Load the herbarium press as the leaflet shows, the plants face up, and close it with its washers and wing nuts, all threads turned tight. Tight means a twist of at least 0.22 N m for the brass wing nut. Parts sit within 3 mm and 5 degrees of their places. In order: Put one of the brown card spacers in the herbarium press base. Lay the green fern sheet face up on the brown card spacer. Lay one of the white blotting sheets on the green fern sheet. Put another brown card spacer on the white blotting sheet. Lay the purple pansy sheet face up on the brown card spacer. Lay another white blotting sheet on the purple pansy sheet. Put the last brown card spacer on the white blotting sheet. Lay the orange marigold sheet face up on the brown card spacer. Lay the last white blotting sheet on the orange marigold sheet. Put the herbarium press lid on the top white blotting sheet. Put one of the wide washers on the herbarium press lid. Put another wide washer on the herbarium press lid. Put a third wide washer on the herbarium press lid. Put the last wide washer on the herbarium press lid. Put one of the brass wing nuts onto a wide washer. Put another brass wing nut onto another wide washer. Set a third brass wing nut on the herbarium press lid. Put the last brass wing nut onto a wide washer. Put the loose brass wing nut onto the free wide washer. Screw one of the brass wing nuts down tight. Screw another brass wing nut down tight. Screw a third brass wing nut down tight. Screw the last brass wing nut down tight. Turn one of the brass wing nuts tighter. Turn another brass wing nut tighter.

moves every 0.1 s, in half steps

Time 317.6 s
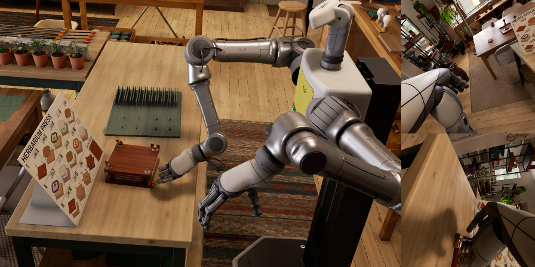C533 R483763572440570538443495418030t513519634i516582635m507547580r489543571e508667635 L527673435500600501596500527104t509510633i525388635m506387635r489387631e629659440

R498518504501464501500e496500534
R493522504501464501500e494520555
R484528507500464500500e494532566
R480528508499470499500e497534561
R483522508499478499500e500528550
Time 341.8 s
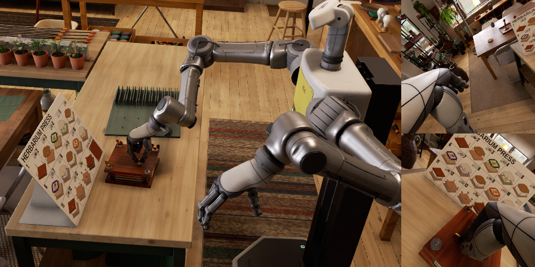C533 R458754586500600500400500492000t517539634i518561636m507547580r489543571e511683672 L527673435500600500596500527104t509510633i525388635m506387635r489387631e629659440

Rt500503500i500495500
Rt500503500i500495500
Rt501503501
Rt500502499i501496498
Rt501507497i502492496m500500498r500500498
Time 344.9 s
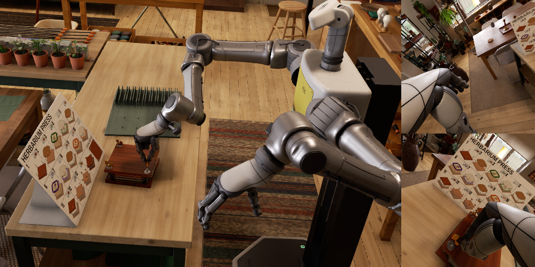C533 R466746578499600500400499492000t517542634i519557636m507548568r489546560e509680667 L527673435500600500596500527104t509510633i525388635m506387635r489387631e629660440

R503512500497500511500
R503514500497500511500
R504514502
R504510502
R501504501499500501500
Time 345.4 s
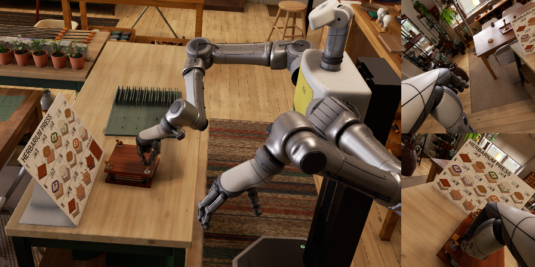C533 R466749577492600498401492493000t517542634i519557636m507548568r489546560e510684668 L527673435500600500596500527104t509510633i525388635m506387635r489387631e629660439

hold
hold
hold
R503502503e499492496
hold
R503502503
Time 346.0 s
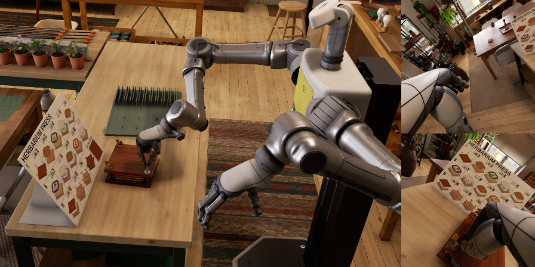C533 R466749577492600497401492493000t517542634i519557636m507548568r489546560e510683668 L527673435500600500596500527104t509510633i525388635m506387635r489387631e629659440

R503504503
R503506503
R503506503
R501506501
R501504501
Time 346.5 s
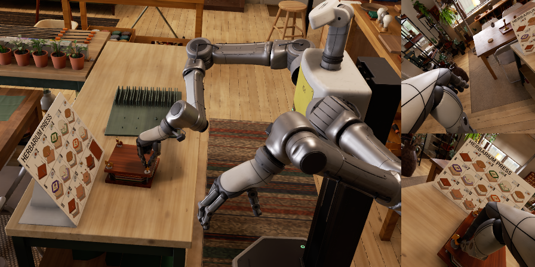C533 R466751577492600497401492493000t517542634i519557636m507548568r489546560e510684668 L527673435500600501596500527104t509510633i525388635m506387635r489387631e629659440

hold
hold
R503502503
R503504503t503511496m500500499r500501500
R501506501t503511496
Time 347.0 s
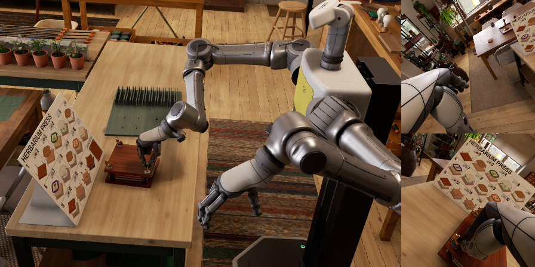C533 R466751577492600497401492493000t517542633i519557636m507548568r489546560e510684668 L527673435500600500596500527104t509510633i525388635m506387635r489387631e629659440

R501506501t503511496
Rt503511496
R503504503t503511496
Rt503511496
Rt504511496
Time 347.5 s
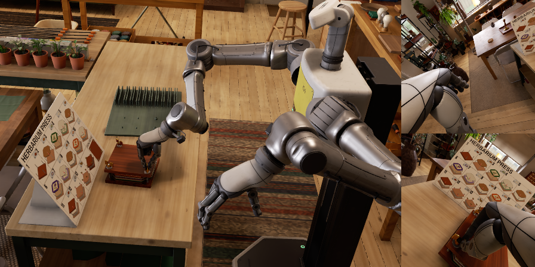C533 R466752577492600497401492493000t517542633i519557636m507548567r489546560e510685668 L527673435500600501596500527104t509510633i525388635m506387635r489387631e629659440

Rt504511496
Rt504511496
Rt504511496
Rt504511496 Li499500500m500507500r500502500
Rt504511496 Li496500500m499528494r499521500
Rt504511496 Li493500500m499554474r499555485
Rt504511496 Li493500500m500554451r500562458
Rt504511496 Lm501532458r501542444
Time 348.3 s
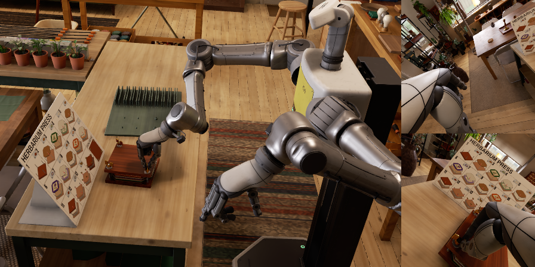C533 R466752577492600497401492493000t517542633i519557636m507548567r489546560e510685668 L527673435500600501596500527075t509510633i518388635m506449597r488451601e629659440

Rt504511496 Lr502514459
Rt504511496 Lm501502492
Rt504511496 Lm500500494r501500494
Rt504510497i501489496 Lt501498501i500502501m500500496r500500498
Rt502505499i500495498 Lt501494501i500509502
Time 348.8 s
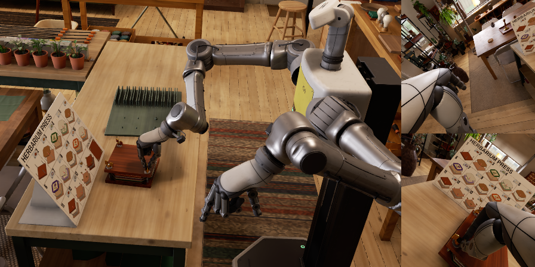C533 R466752577492600497401492493000t517542633i518557636m507548567r489546560e510685668 L527673435500600501596500527072t509509633i517389635m507453580r489457572e629659440

R501500501501500499500t500499500i501500500 Lt502491500i500512501
R501494501i501501500 Lt502490500i500512500
R503486503503500500500 Lt501493500i500510499
R503468506t500500499i500501500 Li500509500
R503446511t500499500i500501500e497454508 Lt501498498i500510500
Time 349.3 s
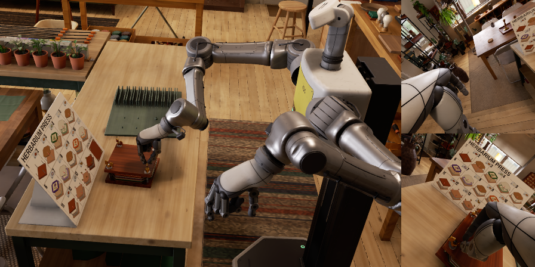C533 R466749578492600499401492493000t517541633i519558636m507548567r489546560e510683668 L527673435500600500596500527052t511498634i517407635m507453580r489457572e629659440

R504428524t499495500i499506500m500500502r500499503 Lt501495500i500510500
R505418540t499495501i498507500m500499507r500499506 Lt501492500i499511500
R503424544t499497501m500499505r500499506 Lt502490500i500511500
R502440537m500497505r500499506 Lt502489500i500511500
R502464523m500498505r500498505e507464516 Lt502490500i500511500
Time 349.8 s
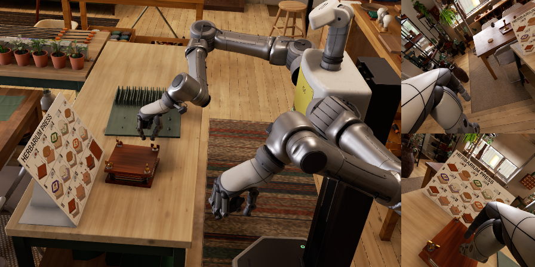C533 R466728587492600499401492492004t516536634i517565636m507546575r489545568e512669677 L527673435500600500596500527029t513485634i516425635m507453580r489457572e629659440

Re501478501 Lt501491500i500511500
R501498501 Lt501492500i500505500
Rm500501502r500500501 Lt501491500i500504500
Lt501490500i500502500
Lt502490500
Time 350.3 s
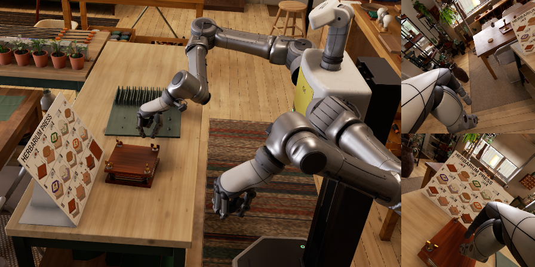C533 R466727587492600499401492492004t516536634i517566636m507546579r489543571e512667678 L527673435500600501596500527011t515471634i517434636m507453580r489457572e629659440

Rm500501501 Lt500497499i501506498
Rm500501501 L503498506t501486496i503517494m500500497r500500497
Lt500500501i500499500m500501500r500500499
Lt500500501m500500501r500500501
Lt499505502i499492503
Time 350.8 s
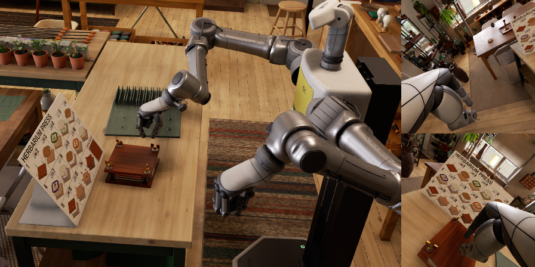C533 R466727587492600499401492492005t516536634i517566636m507547580r489543571e512667678 L527673435500600500596500527004t516465634i517437635m507453580r489457571e629659440

Lt501490497i502510497m500500498r500500499
Lt500499500i499498500m500500499r499500500 B501501498
Li499495501m500500501r500500501 B507506488
Lm500500501r500500501 B516515470
B525522454
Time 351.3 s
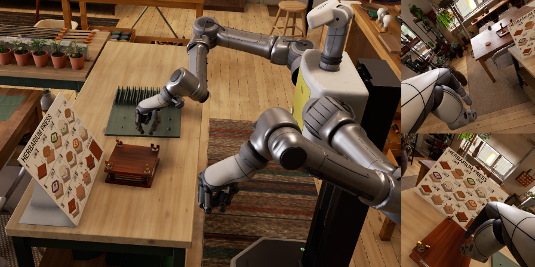C533 R463726593492600500400492499005t516536634i517566636m507547580r489543571e513667679 L514672438499600500598500521004t516464634i517435635m507453580r489457572e619659437

B531526446
B531526447
B525522456
B515513472
hold
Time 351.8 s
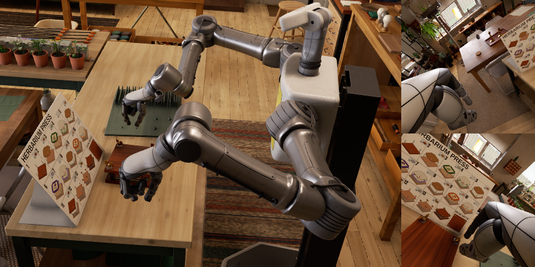C533 R450728608493600501401493514005t516536634i517566636m507547580r489543571e515667687 L477673446501600500600499505004t516464634i517435635m507453580r489457572e579659428

hold
hold
hold
hold
hold
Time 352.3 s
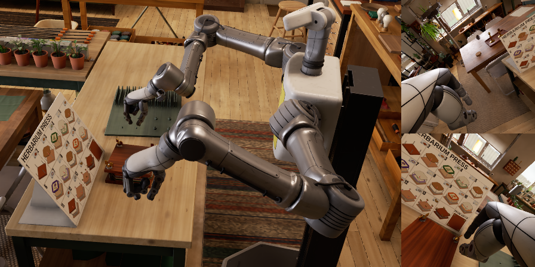C533 R451727608493600501401493514005t516536634i517566636m507547580r489543571e516667686 L478673446500600501600500506004t516464634i517435635m507453580r489457572e579659429

hold
hold
hold
hold
hold
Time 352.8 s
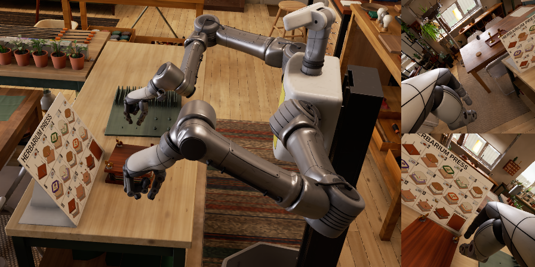C533 R452727608492600501401492514005t516536634i517566636m507547580r489543571e516667687 L479672447500600500600500506004t516464634i517435635m507453580r489457572e579659429

L500500506
L498498513503498500500
L497498520507496502500
L492498527510494502500
L488498536513492502500
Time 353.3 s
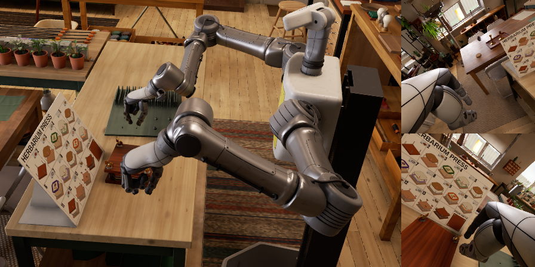C533 R451727608492600501401492514005t516536634i517566636m507547580r489543571e516667687 L476672451500600506600500509004t516464634i517435635m507453580r489457572e578658429

L485498545516490499500
L483498552518488499500
L481498562523486498500
L480500569527484496500
L478502576530482496500
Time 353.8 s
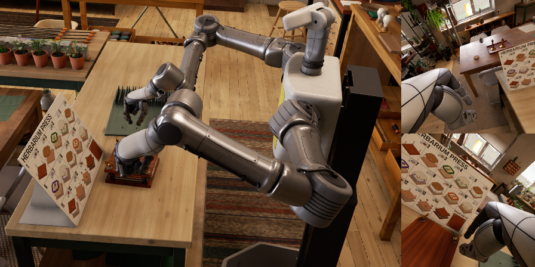C533 R451727608492600501401492514005t516536634i517566636m507547580r489543571e516667687 L470672468500596527597494522004t516464634i517435635m507453580r489457572e572653429

L478504584533480494500
L479504591536478491500
L481506596538476488500
L483510601543474484500
L485516606546472479500
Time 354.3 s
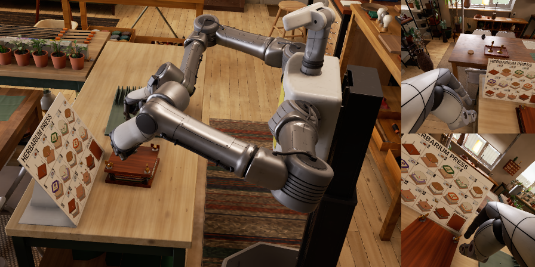C533 R451727608492600501401492514005t516536634i517566636m507547580r489543571e515667687 L464673493501583556590475536004t516464634i517435635m507453580r489457572e562646432

L487518609547468474500
L493522612547464469500
L497526610548462463500
L500530610548458457500
L504534609548454449500
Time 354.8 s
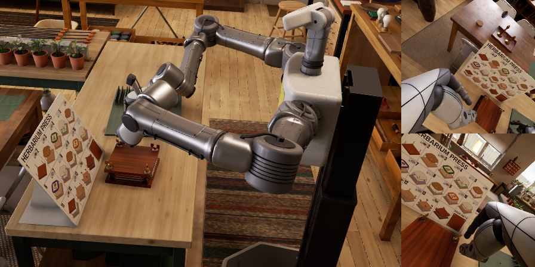C533 R451727608492600501401492514005t516536634i517566636m507547580r489543571e515667687 L461679527496547588554427542004t516464634i517435635m507453580r489457572e547640437

L507538606548452443500e433498525
L512542602547450436500
L516548598544446430500
L520550594540444426500
L527556590536442419500
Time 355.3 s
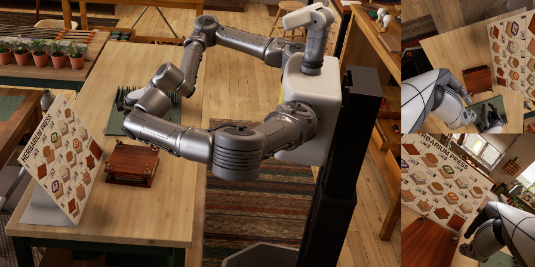C533 R451727608492600501401492514005t516536634i517566636m507547580r489543571e515667686 L464690554468520593480403514004t516464634i517435635m507453580r489457572e529640444

L533562584532442412500e431524535
L538564577528440407500e434530535
L534560570526434403500e440532535
L513542560531422399500e451530530
L469516540537406396500
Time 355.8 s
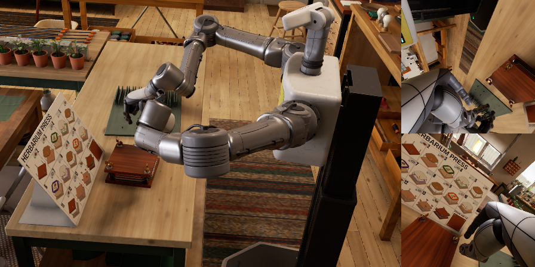C533 R451727608492600501401492514005t516536634i517566636m507547580r489543571e515667686 L467705572439541567421460453004t516464634i517435635m507453580r489457572e513647453

L421494507541392401500
L389486473540386409500
L384494453542384413500
L399508449543382412500
L429520457543384415500
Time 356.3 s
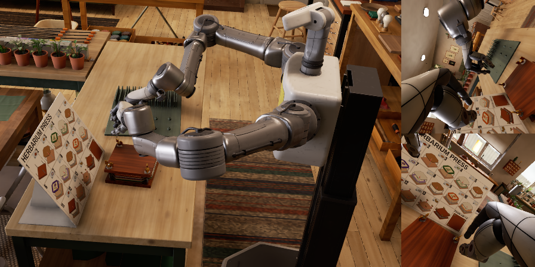C533 R451727608492600501401492514005t516536634i517566636m507547580r489543571e515667686 L442706563443578525497528404004t516464634i517435635m507453580r489457572e511649454

L458528471540392420500
L481534477536398427500
L496540479530404433500e481518512
L509544475527408438500
L519546471521410444500
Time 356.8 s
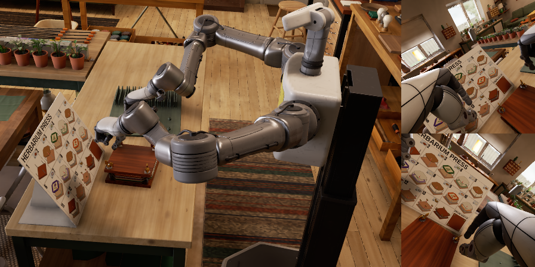C533 R451727608492600501401492514005t516536634i517566636m507547580r489543571e515667686 L439718555492597523594516468004t516464634i517435635m507453580r489457572e507653457

L526546470514414451500
L533546468508420456500
L539542466502424462500e483512514
L545536466498432466500e484512515
L545534466494438470500e484510515
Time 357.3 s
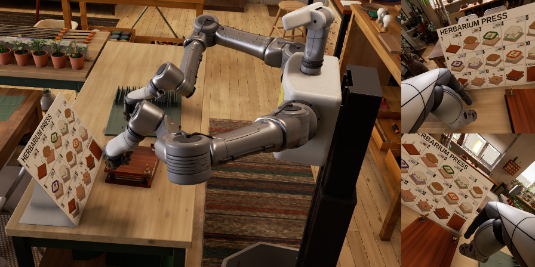C533 R451727608493600501401492514005t516536634i517566636m507547580r489543571e515667686 L450730546509595531590479538004t516464634i517435635m507453580r489457572e504656459

L546528467491444476500e486510514
L545522469489450480500e487510512
L540516470486456483500e487506512
L537512473486462486500e487504515
L533510477488470490500e490502512
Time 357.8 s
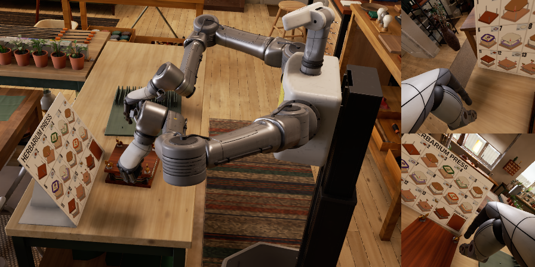C533 R451727608492600501401492514005t516536634i517566636m507547580r489543571e515667686 L460735538512595527564471572004t516464634i517435635m507453580r489457572e501659462

L529506481489476491500e493502507
L523502484490482493500e494502506
L517502489493486496500
L510502493496492498500
hold
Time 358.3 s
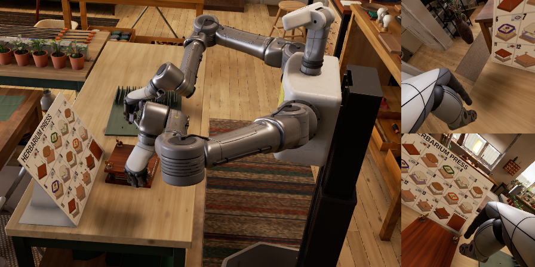C533 R451727608492600501401492514005t516536634i517566636m507547580r489543571e515667686 L465736534513596523550474583004t516464634i517435635m507453580r489457572e501660463

L503500500497500500500
hold
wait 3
L501502501
hold
hold
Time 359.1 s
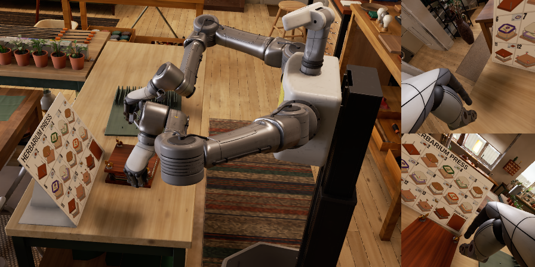C533 R451727608492600501401492514005t516536634i517566636m507547580r489543571e515667686 L465736534513597522550474583004t516464634i517435635m507453580r489457572e500660463

R501500504500498500500 L499500501
R500500517500484500500 L484500510
R496502534500464497500 L464500523500502500500
R493504556500438492500 L440498541500504500500
R490506570502420490500e555466566 L424498550500506500500
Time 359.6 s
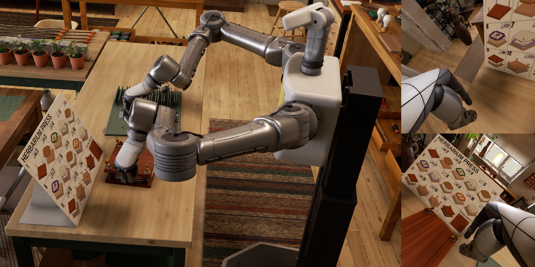C533 R450728616497600500402497479005t516536634i517566636m507547580r489543571e522665696 L454736540514597522551474582004t516464634i517435635m507453580r489457572e496661468

R489504563502418493500e544456546 L432498548
R489502549500424494500e524442516 L447500540500504503500
R491502539502430496500 L457500533
R488502534503434497500 L465502530501502501500
R489506527504434496500e483532488 L470504532501502501500
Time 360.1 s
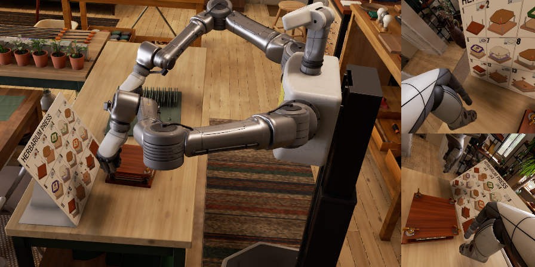C533 R446729629501600503438503422005t516536634i517566636m507547580r489543571e528654701 L441736550515596521553474580004t516464634i517435635m507453580r489457572e488663481

R491508522507426496500e472570482 L474504536
R491514522507414496500 L479506539500502503500
R491516514509404497500 L488508539
R493518504510402499500 L501510535500502500500
R492518494511402500500 L512510533
